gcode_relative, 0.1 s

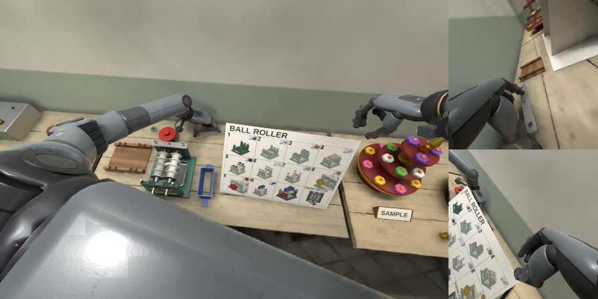R 521 -215 1148, 0 -1 -100, 78 62 0, 21, tips 17 28 123, 25 66 125, 6 65 125, -13 40 67. L 559 292 818, 2 -9 -100, -60 80 -8, 71, tips 17 13 122, 29 -105 124, 6 -44 75, -13 -40 67. Base. Head 22 60. Camera 112 25 1545, 46 18 -87, 37 -93 0

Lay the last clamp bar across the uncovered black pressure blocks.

T1 G91 G1 X0.0 Y0.0 Z0.0 A0.0 B0.0 C0.0 S21.4
T2 G91 G1 X0.0 Y0.0 Z0.0 A0.0 B0.0 C0.0 S68.9
T2 M100 (thumb) 0.1 -2.3 0.3
T2 M100 (index) 0.4 2.8 1.3
